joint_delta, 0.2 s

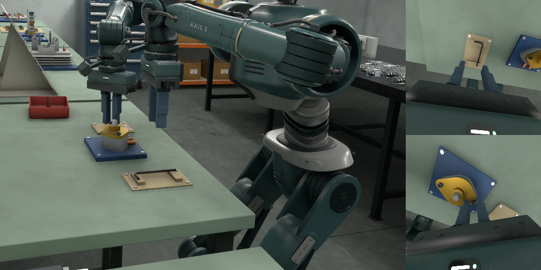R joints 100 21 -101 95 -81 82 -151, 453 -47 67, 0 0 -100, 68 -73 0, 16. L joints 100 52 -87 111 100 -98 60, 419 212 139, 0 0 -100, -1 -100 0, 38. Torso joints 339. Base. Camera 735 1183 417, -38 -88 -29, -92 38 7

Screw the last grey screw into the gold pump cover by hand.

R500499500500499501545484 B500500500
